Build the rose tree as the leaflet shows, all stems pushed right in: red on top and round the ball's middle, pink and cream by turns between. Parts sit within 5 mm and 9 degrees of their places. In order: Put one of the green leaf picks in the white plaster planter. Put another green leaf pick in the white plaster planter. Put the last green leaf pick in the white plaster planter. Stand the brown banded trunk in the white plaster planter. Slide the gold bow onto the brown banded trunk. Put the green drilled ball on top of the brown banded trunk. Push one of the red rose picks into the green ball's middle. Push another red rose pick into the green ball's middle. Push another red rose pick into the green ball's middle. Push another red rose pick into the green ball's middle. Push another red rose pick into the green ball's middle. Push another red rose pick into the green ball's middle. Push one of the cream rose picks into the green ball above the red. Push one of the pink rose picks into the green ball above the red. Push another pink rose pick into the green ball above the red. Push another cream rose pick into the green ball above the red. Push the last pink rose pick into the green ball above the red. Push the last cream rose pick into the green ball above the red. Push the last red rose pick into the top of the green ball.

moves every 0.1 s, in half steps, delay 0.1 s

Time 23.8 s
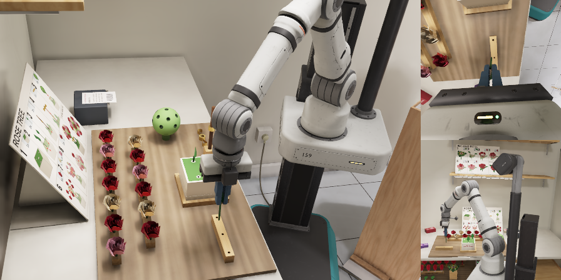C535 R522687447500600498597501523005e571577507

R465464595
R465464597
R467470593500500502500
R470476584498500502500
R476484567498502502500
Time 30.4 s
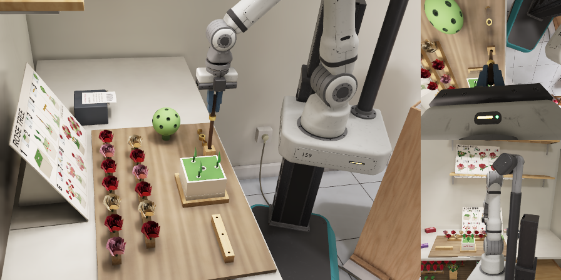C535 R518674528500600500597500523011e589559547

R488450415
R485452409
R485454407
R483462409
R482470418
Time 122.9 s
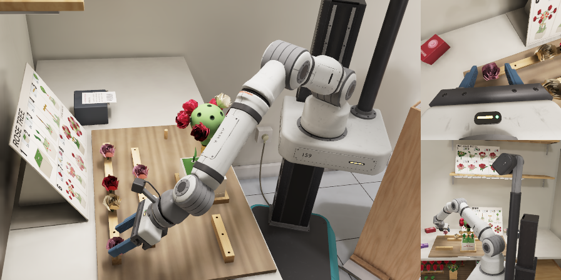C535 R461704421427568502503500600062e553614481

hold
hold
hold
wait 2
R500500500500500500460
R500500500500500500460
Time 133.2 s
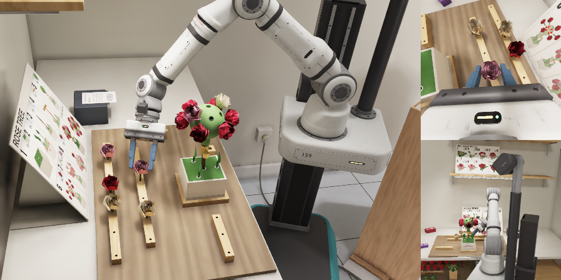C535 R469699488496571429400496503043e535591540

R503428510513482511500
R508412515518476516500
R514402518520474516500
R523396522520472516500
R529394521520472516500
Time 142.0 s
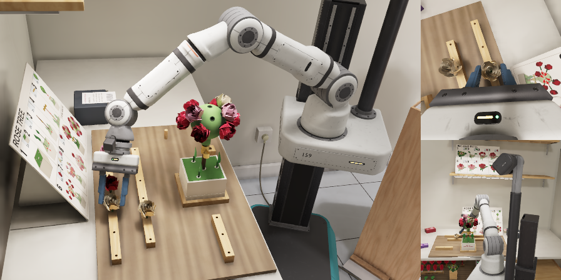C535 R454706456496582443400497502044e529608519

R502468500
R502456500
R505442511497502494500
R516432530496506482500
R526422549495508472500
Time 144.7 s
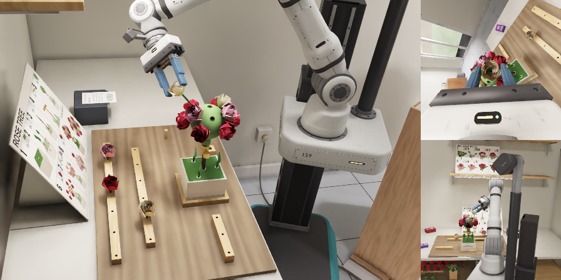C535 R492641494542555428436574518044e553575546

R522510495
R520512496
R516514496
R516516496
R519518494502500502500
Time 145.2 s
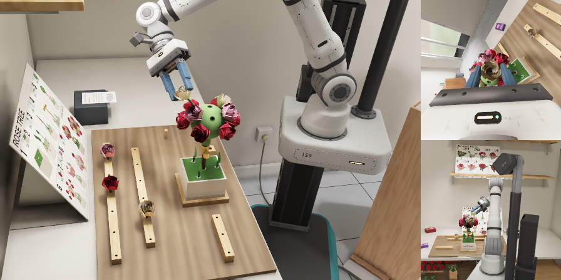C535 R496644493541555428434573519044e556573546

R523522493
R521520493
R518516496
R508510497
hold
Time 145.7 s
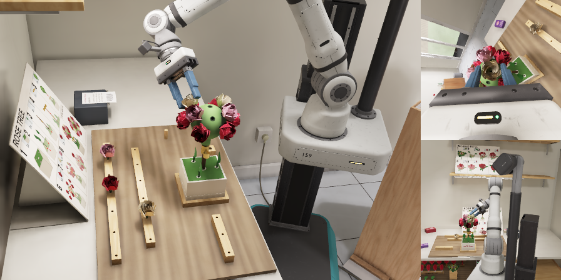C535 R501649491541556428434572519044e558572545

hold
hold
hold
R502500500500500500518
hold
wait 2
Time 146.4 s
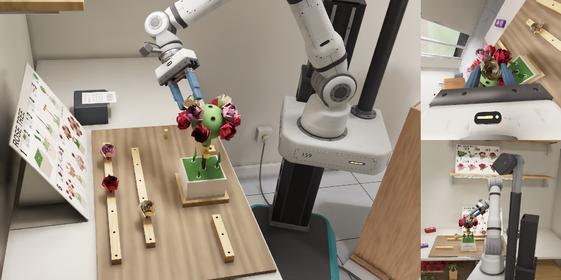C535 R501649491541556428434573519055e558572545

hold
hold
R496494504
R490488515
R477482531502502504500
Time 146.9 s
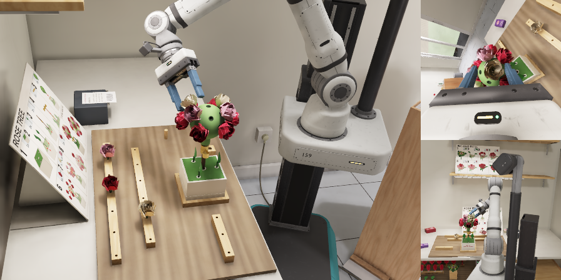C535 R501648492541556428434572519062e558572545

R459480549507506507500
R436492558512510515500
R414518556519514522500
R399546548523518525500
R396562540525520527500
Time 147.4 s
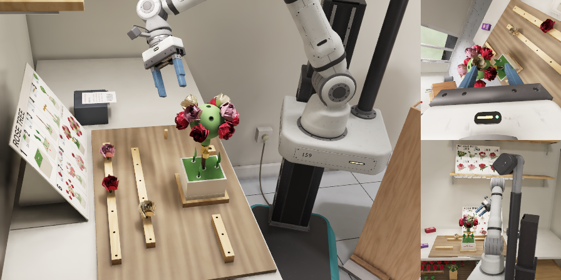C535 R484650505526569432427560534062e554574549

R399574532525520527500
R404582525526520529500
R412590518526520529500
R419592514526520529500
R425596511526520529500
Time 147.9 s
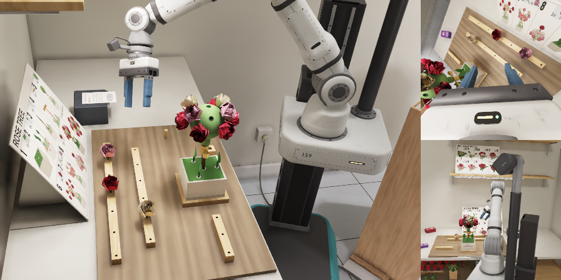C535 R462668511500584445423535554062e547579549

R429598510526520529500
R437600509526520529500
R443598509526520529500
R452596504521516524500
R463592494512510515500
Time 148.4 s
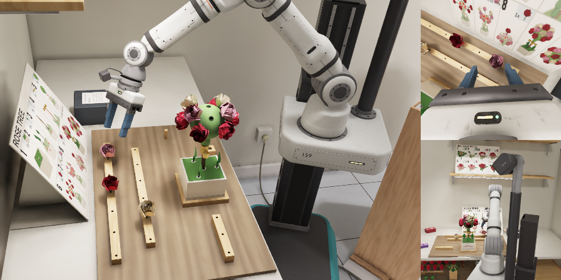C535 R446692513472590466429504570062e539586544

R475578491507506507500
R485556490502502504500
R493532491
R498514496
hold
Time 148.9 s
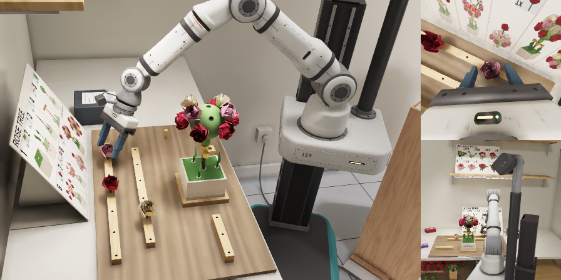C535 R441707511466589471431498572062e532595540

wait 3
R500500500500500500460
R500500500500500500460
R500500500500500500460
R500500500500500500460
R500500500500500500460
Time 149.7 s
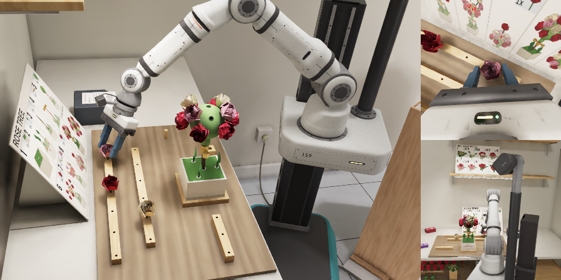C535 R441707511466589471431498572046e531596540

R500500500500500500490
R500494500500500500490
R500482500500500500490
R500468500
R502456500
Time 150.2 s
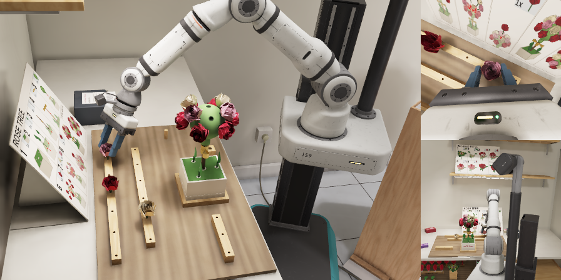C535 R441705511466589471431498572045e532595540

R512444503496504496500
R535432506489508489500
R555422510482514484500
R568414512477516478500
R574412511475518477500
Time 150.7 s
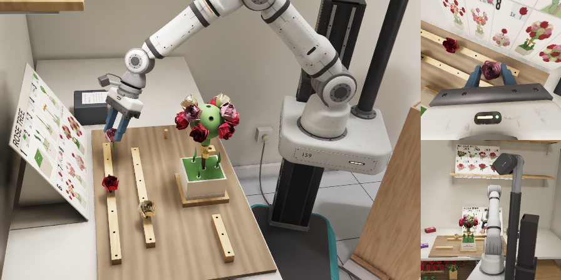C535 R447691512469589466435506576045e540586543

R576412513475518477500
R580412513473516479500
R580412513474516481500
R580414513474516481500
R580414511474516483500
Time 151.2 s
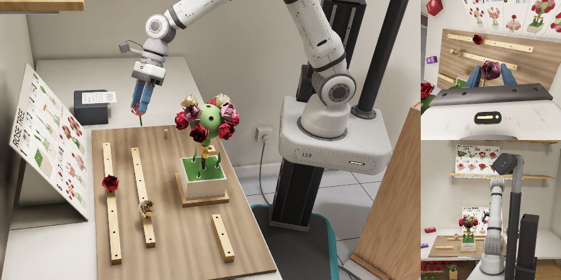C535 R468667516479584450453536580045e562569550

R582416509472514485500
R585416506470514485500
R589422500470516485500
R592428491468518488500
R590444477471520491500
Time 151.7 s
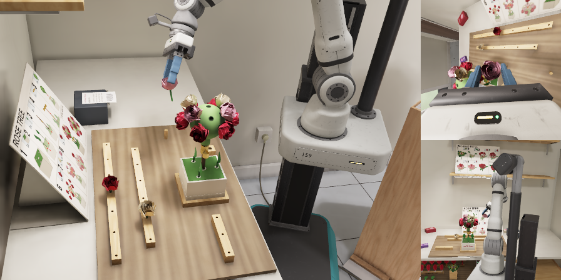C535 R489647517481572434470560574045e585560553

R584468464473520493500
R568490460481518492500
R544502467487512493500
R524504479494506497500
hold
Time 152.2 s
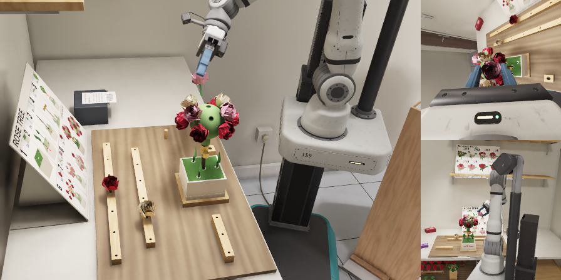C535 R506641510474561425484574565045e601558552

hold
hold
R500500500
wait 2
R503506492500500500509
R504514483
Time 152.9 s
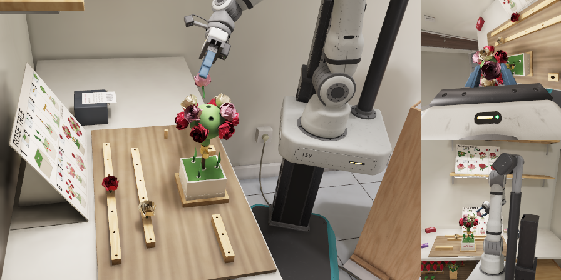C535 R507641509474561425484574565045e601558552

R506518479
R504520481
R505520477
R505524475
R507524475
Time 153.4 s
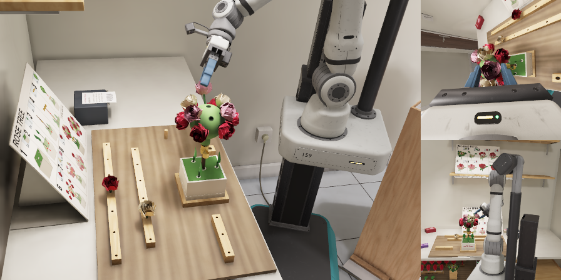C535 R508646504474561425484574565045e599558552

R506522479
R503512488
hold
R502502500502500500500
hold
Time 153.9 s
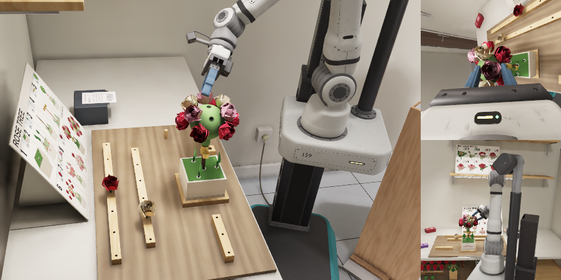C535 R509650500474560425484574565046e597558551

hold
hold
R500502500502500500517
hold
hold
hold
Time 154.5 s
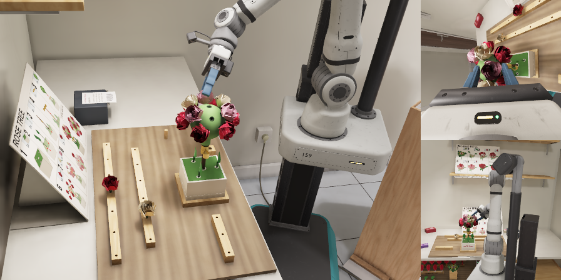C535 R509650500474561425484574566054e598558551

hold
hold
R500498502
R503490510
R504480520
R501466528506504497500
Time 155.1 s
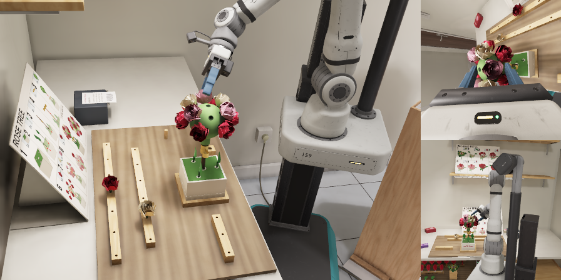C535 R509649501474561425484574566063e598558551

R489456527514508496500
R460448503522510495500
R432450472526512495500
R415464442528514497500
R415482425528516501500
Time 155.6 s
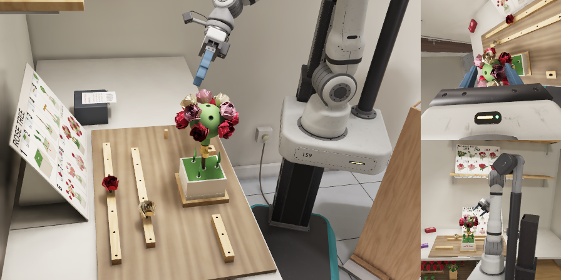C535 R503639503472571436491565576063e602557551

R422502417527516503500
R427522412525516505500
R437542411525514507500
R449556409525514507500
R462568414523514507500
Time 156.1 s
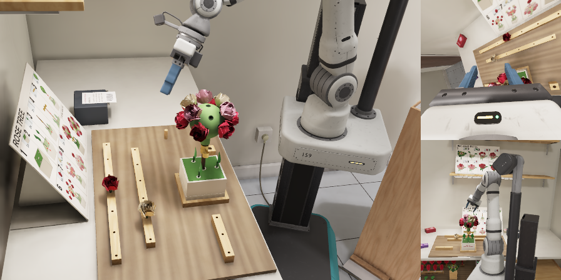C535 R483640483463583459501545589063e585561542

R468576419521514508500
R477582428521514508500
R484588433521514508500
R491594441521516510500
R496600446521516510500
